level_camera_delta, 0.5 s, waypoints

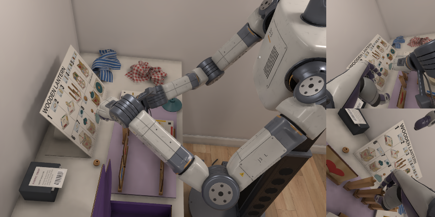R -82 868 774, -4 93 37, -100 -6 2, 4, tips 15 31 124, 16 57 125, 6 44 68, -9 40 60, -20 38 54. L -96 726 634, 9 97 21, 68 9 -73, 36, tips 15 -12 124, 15 -82 125, 7 -43 74, -9 -40 66, -22 -39 59. Base. Camera 997, 6 72 69, 100 -8 0

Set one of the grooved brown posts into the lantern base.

R546433489500501499496t503530487i506470484m500500501r500500501l500500500 L500500500500500500501t500500500i500500500m500500500r500500499l501500499 B500500500
